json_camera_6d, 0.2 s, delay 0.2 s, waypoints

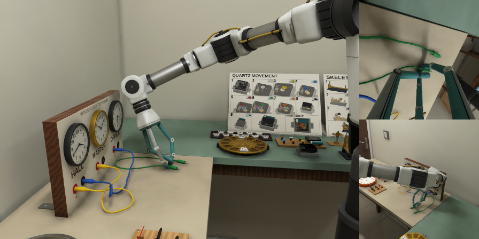R -45 158 1003, 38 92 3, 78 -31 -55, 19, tips 0 28 181, 8 5 199, -9 6 199. Camera 433, 0 -96 -27
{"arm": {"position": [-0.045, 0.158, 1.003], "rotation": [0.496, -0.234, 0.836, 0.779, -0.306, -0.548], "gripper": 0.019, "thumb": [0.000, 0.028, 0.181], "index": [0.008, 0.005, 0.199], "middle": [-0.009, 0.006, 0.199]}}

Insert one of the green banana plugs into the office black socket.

{"arm": {"position": [-0.045, 0.159, 1.004], "rotation": [0.488, -0.237, 0.840, 0.783, -0.306, -0.541], "gripper": 0.019, "thumb": [0.000, 0.028, 0.181], "index": [-0.009, -0.005, 0.194], "middle": [0.009, -0.007, 0.194]}}
